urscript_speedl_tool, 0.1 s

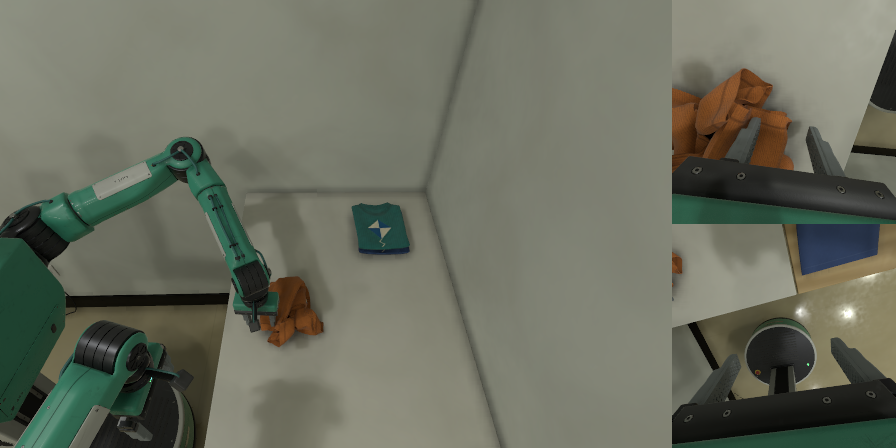R -305 751 245, 0 100 0, -3 0 -100, 110. L -175 979 532, 0 100 1, -100 0 3, 56. Base. Camera 1018, 3 73 68, 100 -4 0

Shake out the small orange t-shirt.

speedl(in_tool([0.000, 0.000, 0.000, 0.00, 0.00, 0.00]), a=5) # right
rq_move(0) # right
speedl(in_tool([0.005, -0.003, 0.019, 0.00, 0.00, 0.00]), a=5) # left
rq_move(125) # left
set_base([0.000, 0.000, 0.00])
